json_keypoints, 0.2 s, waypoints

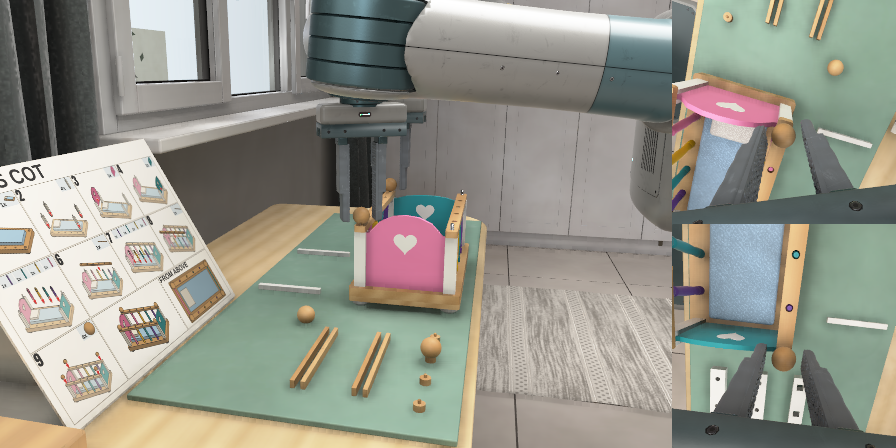R 541 -189 158, 0 0 -100, 100 -3 0, 40. L 540 82 159, 0 0 -100, 90 43 -1, 39. Base. Camera 343 985 374, 25 -94 -24, -97 -25 0
{"right": {"points": [541.0, -189.1, 278.3, 510.7, -188.3, 158.3, 570.9, -189.9, 158.2]}, "left": {"points": [540.4, 82.7, 279.5, 566.7, 95.1, 159.3, 513.1, 69.5, 159.6]}, "base": [0.0, 0.0, 0.000]}

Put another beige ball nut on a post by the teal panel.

{"right": {"points": [541.5, -188.8, 280.0, 511.2, -191.6, 160.1, 571.1, -185.8, 159.9]}, "left": {"points": [540.7, 83.0, 280.8, 563.9, 97.7, 160.6, 516.3, 67.4, 161.0]}, "base": [0.0, 0.1, 0.000]}
